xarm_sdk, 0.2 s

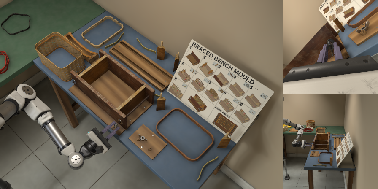R 727 -40 66, 97 25 0, 21 -84 -50, 19. Base. Camera 518 -620 1264, 28 46 -84, 85 -53 -1
arm.set_servo_cartesian([727.4, -40.5, 65.7, -89.8, -59.9, -75.9])
arm.set_gripper_position(146)
base.move(0.0, 0.0, 0.0)

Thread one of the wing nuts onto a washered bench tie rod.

arm.set_servo_cartesian([727.4, -40.5, 65.8, -90.0, -59.8, -75.8])
arm.set_gripper_position(0)
base.move(0.1, 0.0, 0.0)
